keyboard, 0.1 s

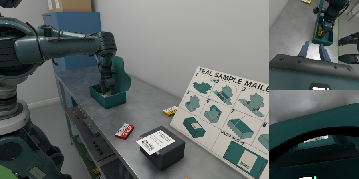R -169 449 947, 0 100 0, 58 0 -82, 104. L -231 286 1141, 43 67 -61, -81 0 -58, 36. Base. Camera 474, 0 40 92, 100 1 0

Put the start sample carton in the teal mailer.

R> d2 r21 s3
